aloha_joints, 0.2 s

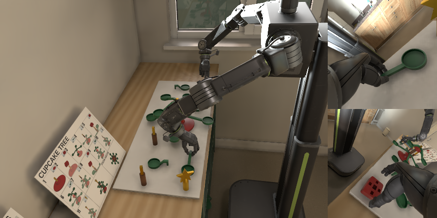R joints 60 63 -107 61 144 -60 -125, 400 -420 64, -1 0 -100, -8 100 0, 77, tips 13 -5 104, 20 84 105, 6 84 105, -8 34 56, -18 33 50. L joints 71 29 -123 65 115 -76 -151, 414 236 44, 0 1 -100, 100 1 0, 7, tips 13 -31 104, 20 -50 105, 5 -50 105, -8 -34 52, -18 -33 47. Torso joints 912. Base. Camera 249 1221 991, 22 -79 -57, -97 -21 -8
[1.241, 0.500, -2.147, 1.126, 2.013, -1.327, -2.640, 0.09, 0.013, -0.031, 0.104, 0.020, -0.050, 0.105, 0.005, -0.050, 0.105, -0.008, -0.034, 0.052, -0.018, -0.033, 0.047, 1.049, 1.096, -1.863, 1.060, 2.505, -1.056, -2.189, 0.95, 0.013, -0.005, 0.104, 0.020, 0.084, 0.105, 0.006, 0.084, 0.105, -0.008, 0.034, 0.056, -0.018, 0.033, 0.050, 0.912, 0.000, 0.000, 0.000]

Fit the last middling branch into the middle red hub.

[1.280, 0.512, -2.135, 1.179, 2.022, -1.348, -2.582, 0.00, 0.014, -0.045, 0.099, 0.018, -0.042, 0.102, 0.005, -0.043, 0.102, -0.008, -0.034, 0.051, -0.018, -0.033, 0.046, 1.049, 1.095, -1.863, 1.059, 2.505, -1.056, -2.190, 0.95, 0.012, -0.005, 0.104, 0.020, 0.084, 0.105, 0.005, 0.084, 0.105, -0.008, 0.034, 0.056, -0.018, 0.033, 0.049, 0.912, 0.000, 0.000, 0.000]
